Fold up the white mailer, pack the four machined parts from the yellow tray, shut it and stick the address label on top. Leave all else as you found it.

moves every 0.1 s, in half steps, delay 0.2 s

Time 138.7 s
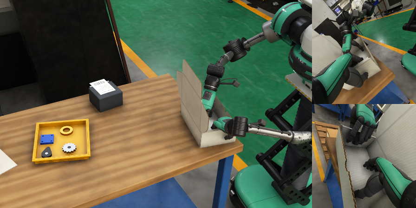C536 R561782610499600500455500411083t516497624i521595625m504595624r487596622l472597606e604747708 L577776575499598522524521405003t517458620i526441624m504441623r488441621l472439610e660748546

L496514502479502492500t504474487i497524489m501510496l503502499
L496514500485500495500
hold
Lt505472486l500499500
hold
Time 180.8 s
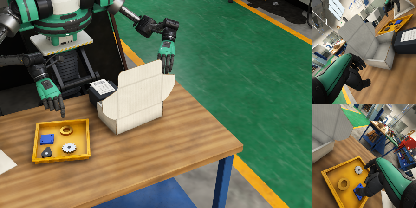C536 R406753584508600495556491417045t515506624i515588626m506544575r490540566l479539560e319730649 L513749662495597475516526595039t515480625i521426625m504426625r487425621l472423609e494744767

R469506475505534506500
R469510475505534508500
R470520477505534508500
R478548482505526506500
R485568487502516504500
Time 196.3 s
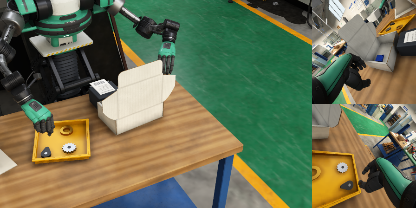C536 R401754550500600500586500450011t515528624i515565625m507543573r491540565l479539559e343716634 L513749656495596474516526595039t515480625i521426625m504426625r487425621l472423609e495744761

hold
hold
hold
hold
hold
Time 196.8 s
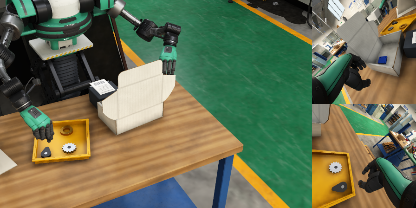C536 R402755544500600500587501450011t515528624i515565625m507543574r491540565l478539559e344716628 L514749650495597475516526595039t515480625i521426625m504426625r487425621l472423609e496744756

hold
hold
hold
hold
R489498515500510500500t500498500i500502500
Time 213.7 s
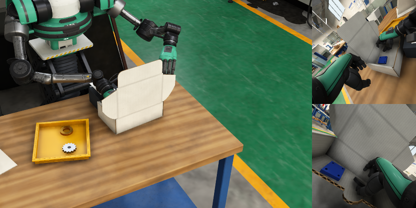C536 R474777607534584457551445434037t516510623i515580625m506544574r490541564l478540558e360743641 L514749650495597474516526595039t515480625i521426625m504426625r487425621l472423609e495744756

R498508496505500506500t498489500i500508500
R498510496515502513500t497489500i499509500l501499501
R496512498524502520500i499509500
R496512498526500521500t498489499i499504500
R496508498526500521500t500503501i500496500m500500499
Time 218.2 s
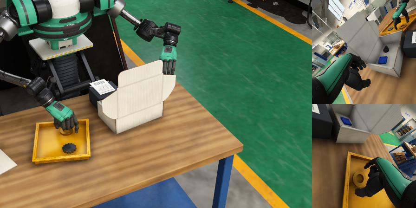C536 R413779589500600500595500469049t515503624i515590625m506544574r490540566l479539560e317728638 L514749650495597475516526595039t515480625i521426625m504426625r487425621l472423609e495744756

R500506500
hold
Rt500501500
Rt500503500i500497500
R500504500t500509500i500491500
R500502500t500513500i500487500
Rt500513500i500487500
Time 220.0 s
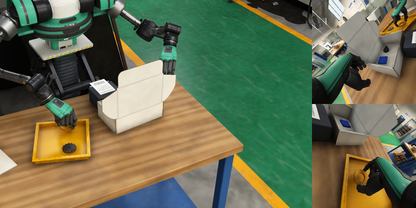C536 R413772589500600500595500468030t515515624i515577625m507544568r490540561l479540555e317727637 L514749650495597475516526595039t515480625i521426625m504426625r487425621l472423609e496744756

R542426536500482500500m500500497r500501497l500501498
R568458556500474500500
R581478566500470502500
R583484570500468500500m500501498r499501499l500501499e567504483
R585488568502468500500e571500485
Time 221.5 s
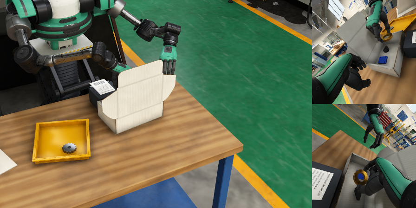C536 R474751627500600501594500534031t515515624i515577625m507545563r490543556l478541551e372722635 L514749650495597475516526595039t515480625i521426625m504426625r487425621l472423609e496744756

R518590514e510530517
R498606504e491542511
R492602505e491542511
R494574505
R498540502
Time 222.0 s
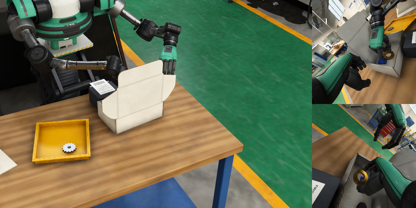C536 R483772633500600500591500542031t515515624i515577625m507545563r490543556l478541551e383726642 L514749650495597475516526595039t515480625i521426625m504426625r487425621l472423609e495744756

R500524502
R500520500
R498512500
R498504500
hold
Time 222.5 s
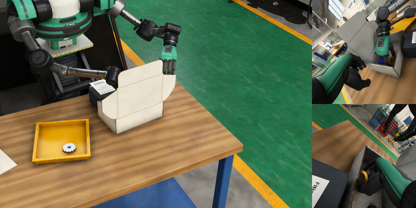C536 R483782633500600500591500542031t515515624i515576625m507545563r490543556l478541551e383731644 L514749650495597475516526595039t515480625i521426625m504426625r487425621l472423609e495744756

hold
R500498500
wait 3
R500500500t500511499i501489499
Rt500502500i500498500
Rt500499500i500501500
Rt500498500i500501500
Rt500498500i500502500
Rt500498500i500502500
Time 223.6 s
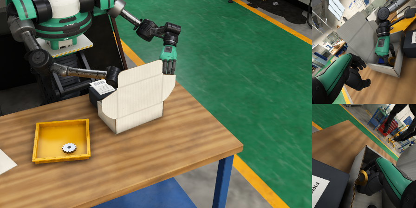C536 R483782633500600500591500542034t515513624i515579625m507545563r490543556l478541551e383732644 L514749650495597475516526595039t515480625i521426625m504426625r487425621l472423609e495744756

Rt500494500i500508500m500499503r500498502l500499502
Rt500493500m500499506r500499504l501497503
Rt500493500i500505500r500498507l500498505
Rt500497500m500500506l500499503
Rt500501500m500500507r500499506l500500505
Rt501506500i501496500m500500505
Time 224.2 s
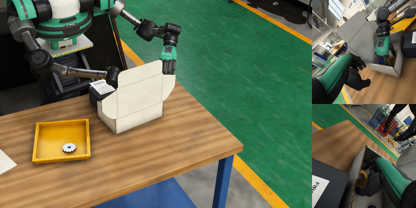C536 R483782633500600500591500542044t515506624i515586626m507544568r490542560l479539554e383732644 L514749650495597475516526595039t515480625i521426625m504426625r487425621l472423609e495744756

R498498500t501512500i501490500m500500501r499500500l501500501
R498492500t501518499i501483499m500500497r500500497l501501497
R498488500t500498500i500503500m500500501r500500501l500500501
R500484500t499493500i499508500l500500502
R502468500t500492500i500509500r500500502l500500502
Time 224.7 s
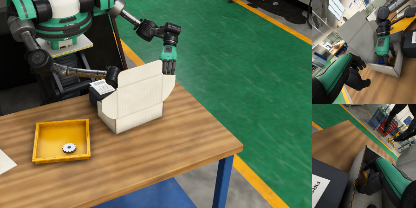C536 R483781633500600500591500542031t516515625i515578626m507544572r490541563l479539557e382732644 L514749650495597475516526595039t515480625i521426625m504426625r487425621l472423609e495744756

R502434498t500496500i500504500r500500501l500500501
R503406494t500499500i500501500
R503396494i500499500
R493402489500502502500
R466422479500510502500
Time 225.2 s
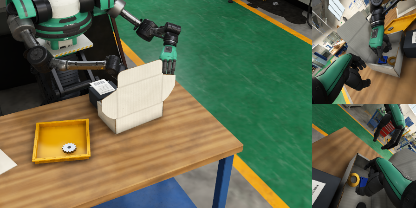C536 R483768632500600500591500542043t515507625i515587626m507544574r490540566l478539559e383727642 L514749650495597475516526595039t515480625i521426625m504426625r487425621l472423609e495744756

R439446468502518500500e434492462
R418474460502524500500e410506461
R405494457500526500500e400514468
R403502457500526500500
R405500459502526502500
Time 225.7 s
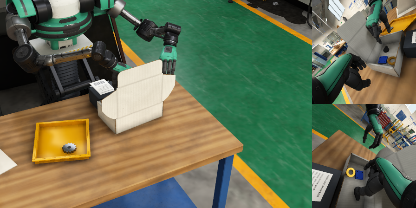C536 R472750626500600500595500531042t515508625i515586626m507544574r490540566l478539559e371722634 L514749650495597475516526595039t515480625i521426625m504426625r487425621l472423609e495744756

R405500459502526502500
R409502453500526502500
R416502440500526500500
R431504429500526500500
R447506415500524502500
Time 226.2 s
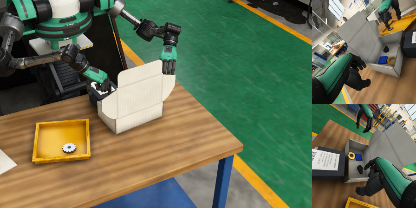C536 R444750612500600500600500504042t515508625i515586626m507544574r490540566l478539559e345725631 L514749650495597475516526595039t515480625i521426625m504426625r487425621l472423609e495744756

R458506406500522502500e484486498
R462506403500522500500
R464506403500524500500
R462506403500524500500
R462508405500524500500
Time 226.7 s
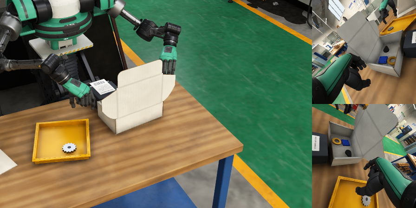C536 R430752588500600500598500481042t515508625i515586626m507544574r490540566l478539559e336723631 L514749650495597475516526595039t515480625i521426625m504426625r487425621l472423609e495744756

R464510405498522500500
R470526417498520500500
R478558444498514500500
R489570473
R497544490498502500500
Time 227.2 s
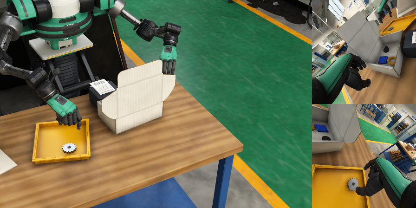C536 R421757564500600501592500462042t515508625i515586626m507544574r490540566l478539559e340721630 L514749650495597475516526595039t515480625i521426625m504426625r487425621l472423609e495744756

R500512500
hold
hold
hold
R498522500t500497500i500503500
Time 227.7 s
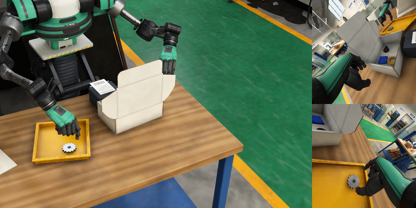C536 R420765562500600500592500461042t515508625i515586626m507544574r490540566l478539559e341724630 L514749650495597475516526595039t515480625i521426625m504426625r487425621l472423609e495744756

R496546500t500496500i500504500
R496556500
R498552500
R500542502e502508504
R500530502
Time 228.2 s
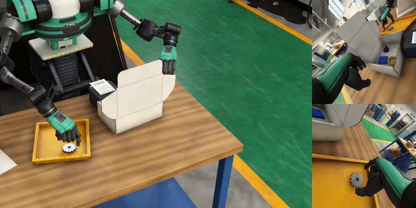C536 R419773562500600500592500461047t515504625i515589626m507544574r490540566l478539559e341727632 L514749650495597475516526595039t515480625i521426625m504426625r487425621l472423609e495744756

R498522498
R500522500
R500512500
hold
hold
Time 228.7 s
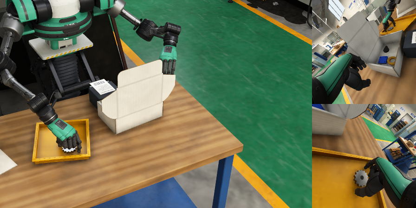C536 R420781562500600500592500461049t515503624i515590626m507544574r490540566l478539559e342729632 L514749650495597475516526595039t515480625i521426625m504426625r487425621l472423609e495744756

Rt500504500i500497500
R500504502t501510500i501491500m500500497r500500498l501501498
Rt501517500i501484500r500500497
R500504500t501519499i501482499m500500497l501501497
Rt501519498i501483498m500500497r500500497
Rt501519497i501484497m500500497r500500497l500500498
Ri501484497m500500497l500500498
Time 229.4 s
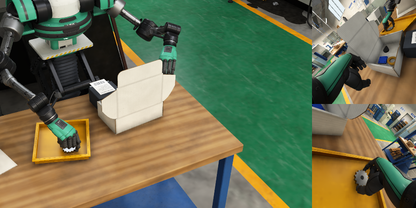C536 R419781562500600500592500461035t515512625i516579626m507544572r490541564l479540558e342729632 L514749650495597475516526595039t515480625i521426625m504426625r487425621l472423609e495744756

R500502500t501519497i502483497m500500497r500500497l500500498
R500494500m500500497l500501498
R500476500i502483497m500500497r500501497l500501498
R500440500
R500408502m500500497r500501498l500501498
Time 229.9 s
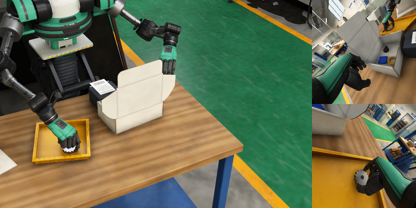C536 R419781562500600500592500461031t515515624i516577625m507544567r490540560l479540554e342729632 L514749650495597475516526595039t515480625i521426625m504426625r487425621l472423609e495744756

R501394506
R504400516500496500500m500501498r500501498l500501498
R514426541500490500500
R527454570502484500500e482490498
R535476589502480502500
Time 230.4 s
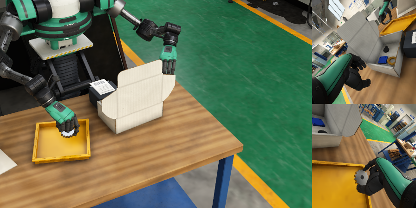C536 R420759563500600500592499462031t515515624i516577625m507544563r490542557l478542551e339722630 L514749650495597475516526595039t515480625i521426625m504426625r487425621l472423609e495744756

R538486595500478502500
R538490595500476500500
R538492595502476500500
R538492595502476500500
R539490593500476500500
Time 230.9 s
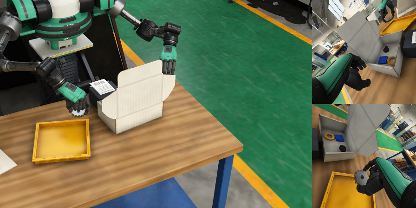C536 R429752586500600499598500479031t515515624i516577625m507545563r490542556l478542551e335723631 L514749650495597475516526595039t515480625i521426625m504426625r487425621l472423609e495744756

R545492588500474500500
R554494579502472500500e538502496
R564494558502468500500
R572494537502466500500
R577498524500464500500
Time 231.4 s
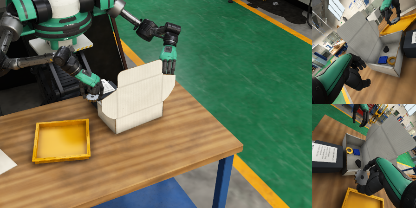C536 R439751608500600499600500500031t515515624i516577625m507545563r490542556l478542551e340724631 L514749650495597475516526595039t515480625i521426625m504426625r487425621l472423609e495744756

R576502521500466498500
R572516521500468498500
R562536520500470498500
R538564516500482500500
R511588511500494500500
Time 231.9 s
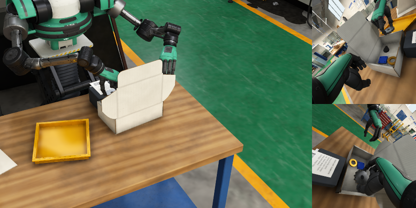C536 R461752617500600500594500534031t515515624i516577625m507545563r490542556l478542551e363723632 L514749650495597475516526595039t515480625i521426625m504426625r487425621l472423609e496744756

R497600506
R492594505e487536511
R494566505498500498500e491522509
R498538502e495512507
R500524502
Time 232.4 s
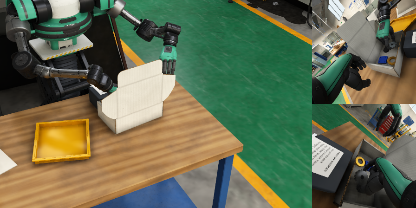C536 R465775620500600501591500542031t515515624i516577625m507545563r490542556l478542551e368731637 L514749650495597475516526595039t515480625i521426625m504426625r487425621l472423609e496744756

R498522502
R500510500
hold
hold
R498504500t501514498i500488498r499501500
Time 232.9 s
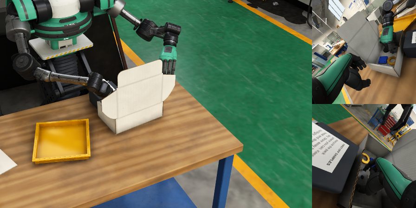C536 R465782621500600500591500542031t515515624i516577625m507545563r490542556l478542551e367734638 L514749650495597475516526595039t515480625i521426625m504426625r487425621l472423609e495744756

Rt500505500i500496500r500501500
Rt500499500i500501500r500499500
Rt500498500i501501500r500499500
Rt500497500i501501500
Rt500497500i500502500
Rt500494500i500505500m500499502r500500501l500499501
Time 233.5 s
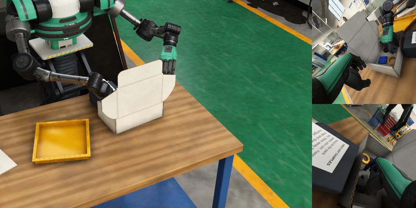C536 R465782621500600500591500542033t515514624i515579626m507545563r490542556l478542551e367734638 L514749650495597475516526595039t515480625i521426625m504426625r487425621l472423609e495744756

Rt500493500i500506500m500499506r500498503l501497503
Rt500493500i500506500m500498507r500499506l500499504
Rt500494500i499504500m500499507r500499504l501498504
Ri499503500m500500506r500500503l500499506
Rr500500502
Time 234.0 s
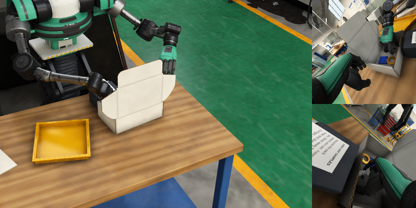C536 R465782621500600500591500542039t515510624i516584626m507544566r490541558l478540552e367734638 L514749650495597475516526595039t515480625i521426625m504426625r487425621l472423609e495744756

R498502498t500499500i499500500r500500505
R500496498t500507500i500494500r500500503l501500501
R500490500t500517499i501484499m500500498r500501500l501501498
R500484500t501527497i502475497m500500497r500500497
R498476500t500496500i500504500m500500501r500500501l500500501
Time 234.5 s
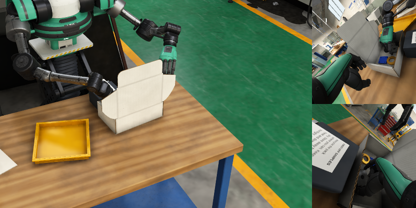C536 R465782620500600500591500542042t515508624i514586626m507543574r490540565l478539559e367734638 L514749650495597475516526595039t515480625i521426625m504426625r487425621l472423609e495744756

R500446498t500489500i500511500l500500502
R503410494
R505394493t500493500i500505500l500500501
R499396492500502500500
R474416484502512496500
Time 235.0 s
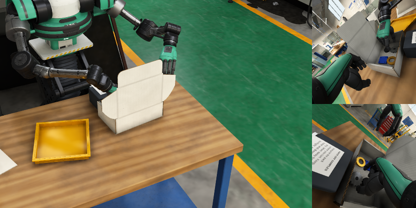C536 R466770620500600500591500542039t515510624i515585625m507543574r490540566l479539559e367729636 L514749650495597475516526595039t515480625i521426625m504426625r487425621l472423609e495744756

R449440475503524492500e429492477
R431470469503530488500e404508481
R424492467503532486500e395518492
R422500468503534486500
R423502470503534486500
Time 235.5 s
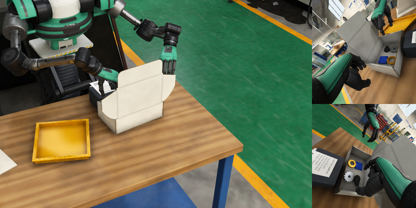C536 R457750615506600500596494528041t515508624i515585625m507544574r490540566l478539560e356725631 L514749650495597475516526595039t515480625i521426625m504426625r487425621l472423609e496744756

R425502471503534486500
R425502469503534486500
R423500470503534486500
R429500471503532488500
R456500484501518494500
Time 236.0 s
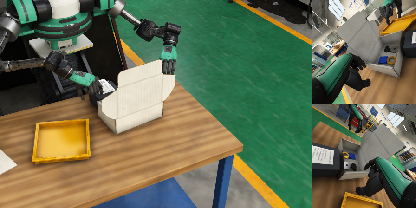C536 R437750606520598497598480496041t515508624i515585625m507544574r490540566l479539560e327728634 L514749650495597475516526595039t515480625i521426625m504426625r487425621l472423609e495744756

R485502495502506498500
hold
hold
R500498500
Rt500498500i500503500m499500504r500500501
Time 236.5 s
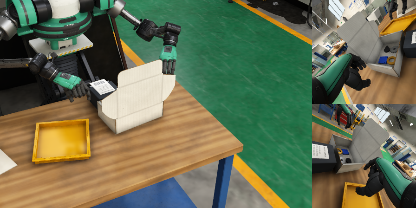C536 R427750602526597495595474481041t515508624i515585625m507544574r490540566l479539560e315726638 L514749650495597475516526595039t515480625i521426625m504426625r487425621l472423609e495744756

Rt500492501i502510501m499501520r500498512l501499504
Rt500485500i504515500m498522542r498512541l501500525
Rt500483498i505514499m498555545r496546554l497523546
Rt500487498i504511498m499554530r496564542l492558540
Rm500538509r499555516l492563518
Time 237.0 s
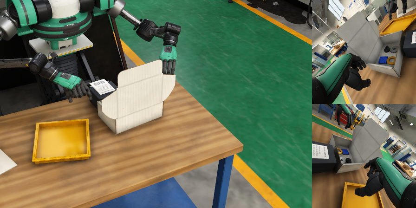C536 R427750602526597496595474481055t515500625i517595626m505545596r490538581l480537567e315726638 L514749650495597475516526595039t515480625i521426625m504426625r487425621l472423609e495744756

Rm500519500r501524501l496540499
Rr501511498l500517494
R504494502500502500500t500503501i500497501m500496500r500500499l501492503 L500500504498500500500t500497500i500502500m500503500r501502500l500503500
R527468505500514500500t500508501i500492501m500488500r500494499 L508500517486504503500t501494499m500501500r501503500
R552440513498528500500t500513501i500489501m500488500r500489500l500489504 L518498534475506507500t501487497i500505499m500503499
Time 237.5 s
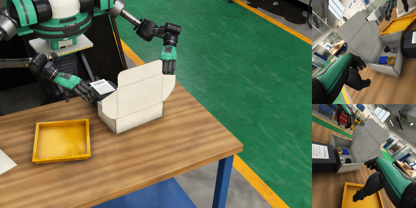C536 R427750602526597496595474481096t515487623i521606624m504605625r487603623l472600605e315726638 L514749650495597475516526595039t515480625i521426625m504426625r487425621l472423609e495744756

R564426518498534500500t500514501i500487500m500488500r500489500l500492501 L524498542469506507500t500499500i501500500m500501500
R566424518500534500500t500512500i500489500m500488500r500488500l499492499 L526500540467508507500t500495500i500503500m500502500
R564424516500534500500t500512500i500488500m500488500r500489500 L527500529467508507500t500506502i500499501
R564424514500534500500t500512500i500488500m500488500r500489500l499497498 L531500511469506507500
R564424514500534500500t500511500i500488500m500495500r500488500 L540498478473504507500i500499500
